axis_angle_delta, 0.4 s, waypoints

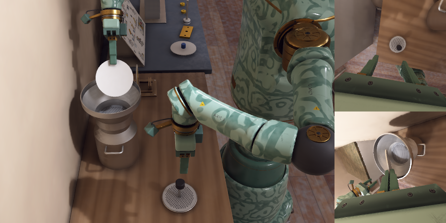R 556 49 372, 0 61 -80, 6 -79 -61, 2. L 352 363 269, 0 0 -100, -1 -100 0, 64. Base. Camera 415 947 987, -2 -73 -68, -100 3 0

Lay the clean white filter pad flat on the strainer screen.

right position: 0.5 2.9 -5.1; rotation: 0.33 0.23 -0.91 8.4; gripper: 0.0
left position: 0.0 0.0 0.0; rotation: -0.07 1.00 -0.05 0.5
base: 0.0 0.0 0.0
